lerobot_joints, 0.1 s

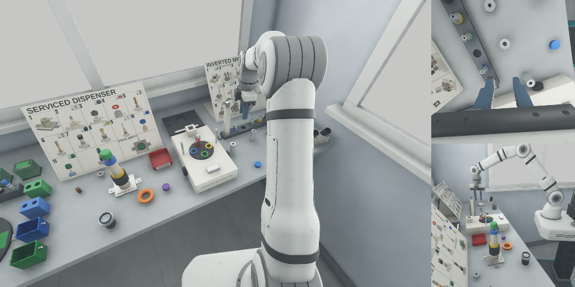R joints 5 35 82 0 64 82, 658 -52 1012, -2 1 -100, -100 -5 2, 33. Torso joints 493. Base. Camera 4 141 1525, 69 -8 -72, -11 -99 0
{"j1.pos": 5.1, "j2.pos": 34.7, "j3.pos": 82.4, "j4.pos": 0.3, "j5.pos": 64.4, "j6.pos": 81.8, "grip.pos": 30, "t1.pos": 492.7, "forward.pos": 0.0, "left.pos": 0.0, "turn_left.pos": 0.0}

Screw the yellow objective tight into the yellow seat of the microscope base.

{"j1.pos": 9.1, "j2.pos": 42.6, "j3.pos": 71.8, "j4.pos": -0.3, "j5.pos": 66.5, "j6.pos": 54.6, "grip.pos": 30, "t1.pos": 492.7, "forward.pos": 0.2, "left.pos": 0.0, "turn_left.pos": 0.0}
